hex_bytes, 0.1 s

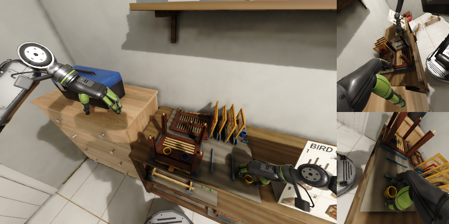R 374 582 182, 1 100 0, -77 1 64, 44, tips 14 17 125, 23 76 125, 6 76 126, -10 40 66, -21 39 59. L -257 291 329, 0 100 0, -100 0 -9, 96, tips 15 12 123, 21 -106 124, 4 -106 125, -13 -107 122, -28 -104 102. Base. Camera 1426, 0 67 75, 100 0 0

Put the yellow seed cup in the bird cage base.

8008008008008008009CA80C8508008007BE8008007B17FF800800800800800800800800800800800800000800800800800800800800800800800800800800800800800800800
